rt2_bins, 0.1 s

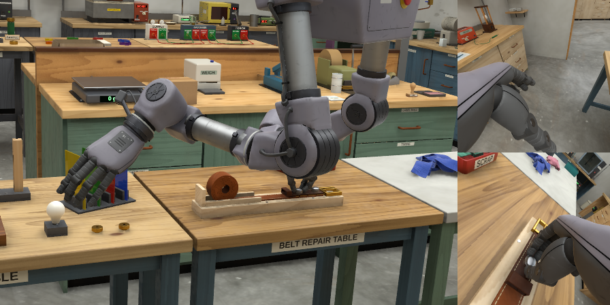R 323 -413 57, 1 0 -100, -45 -89 0, 16, tips 13 31 124, 22 62 125, 5 62 125, -12 41 59, -27 38 54. L 328 412 247, 48 9 -87, 17 -98 0, 96, tips 15 12 123, 26 -105 124, 5 -106 125, -16 -106 122, -40 -102 103. Base. Camera -664 1326 682, 56 -79 -26, -80 -59 6

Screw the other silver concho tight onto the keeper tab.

0 128 128 128 128 127 116 255 128 128 128 128 128 128 128 128 128 128 129 127 128 128 128 128 128 128 128 128 128 0 128 128 128 128 128 128 128 128 128 128 128 128 128 128 128 128 128 128
